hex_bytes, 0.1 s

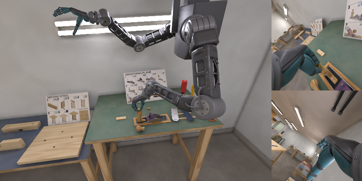R -392 -20 778, -78 57 -27, -54 -82 -19, 96, tips 15 -12 123, 21 106 124, 4 106 125, -13 107 122. L -7 552 741, 1 100 -1, 98 -1 -21, 13, tips 16 -31 125, 20 -61 126, 4 -58 126, -12 -53 122. Base. Camera 680, -3 47 88, 100 5 0

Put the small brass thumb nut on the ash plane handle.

8008008008008008000008008008008008008008008008008008008007FD8047FF7F9803A80FF2800800800800800800800800800800800800800800800
